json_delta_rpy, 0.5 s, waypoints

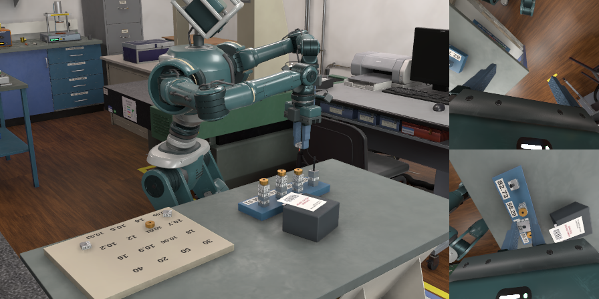R 465 -198 185, -1 0 -100, 86 -51 -1, 24. L 381 169 209, 0 0 -100, 0 100 0, 110. Base. Camera 879 -1665 678, -39 86 -32, 91 41 -1

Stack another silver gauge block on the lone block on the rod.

{"right": {"position": {"x": 24.2, "y": 68.0, "z": -1.7}, "rotation": {"roll": 0.3, "pitch": 0.1, "yaw": 5.9}, "grip": 0.16}, "left": {"position": {"x": 0.3, "y": 0.0, "z": 0.3}, "rotation": {"roll": -0.1, "pitch": 0.0, "yaw": 0.0}}, "base": {"forward": -0.1, "left": -0.1, "turn_left": 0.0}}
